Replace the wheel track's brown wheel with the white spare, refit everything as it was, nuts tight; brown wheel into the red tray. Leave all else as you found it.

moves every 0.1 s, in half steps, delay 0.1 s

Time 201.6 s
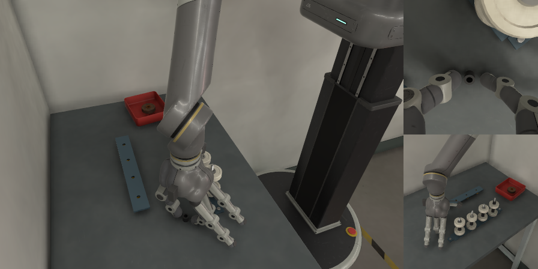C539 R493647360500600500591500459026t500475675i530624657m500523678r470622659e512499416

Rt500503500m500496500r500502498
Rt500510500m500490500
Rt500503499i500498501m500495498r500499501
Rt500507498i500493506m500490496r500493506
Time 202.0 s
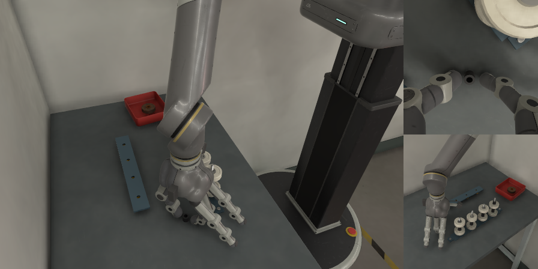C539 R493647360500600500591500459017t500479676i530625657m500518678r470625657e512499416

Rt500509497i500493506m500486495
Ri500492506m500487496r500493506
R500498500i500492506m500489497r500492506
R500484500i500492506m500489496r500492506
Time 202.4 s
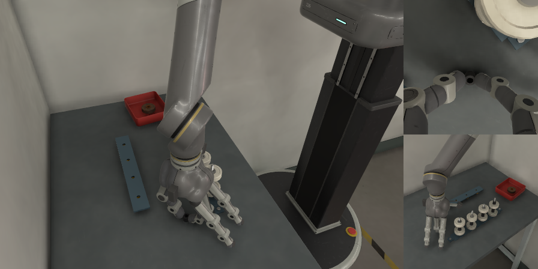C539 R493647360500600500591500459011t500481675i530616663m500515677r470618663e512499416

R501464503500498500500i500492505m500488496r500492506
R502438511500492500500t500508497i500492505r500492505
R506420523500486500500i500492505r500492505
R509416540500476500500i500492505
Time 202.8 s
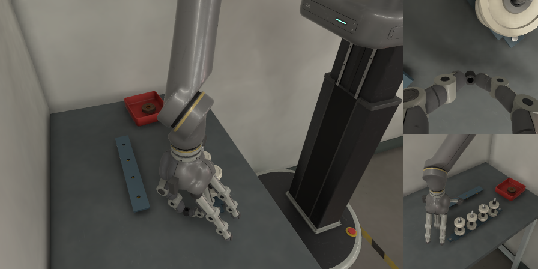C539 R494637362500600500593500463011t500481675i530607670m500515677r470608670e514488421

R514422558500466500500i500492505r500494503
R517432572501456498500i500493504r500495503e505434571
R520442581501450498500e505442578
R521452587501446498500r500496502
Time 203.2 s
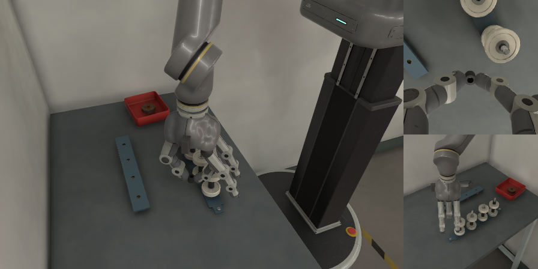C539 R497621375500600500600500490011t500481675i530598675m500515677r470601674e516472436

R521462587501446498500
R519480576501452498500
R516498559500462500500
R509518537500478500500i500499500r500498500
